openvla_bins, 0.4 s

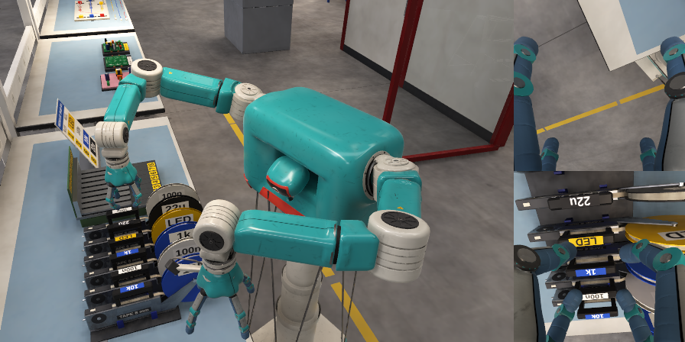R -372 82 1166, -1 82 58, 86 31 -41, 55, tips 0 -36 123, 33 0 123, 0 33 123, -33 0 123. L -69 268 800, -2 82 57, -64 -45 62, 126, tips 0 73 123, 73 0 123, 0 -73 123, -73 0 123. Base. Camera 1848, 2 -82 -57

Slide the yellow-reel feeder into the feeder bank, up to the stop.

127 137 134 128 114 119 120 128 128 128 128 128 128 128 128 128 128 128 128 128 128 128 128 128 128 255 128 128 128 128 128 128 128 128 128 128 128 128 128 128 128
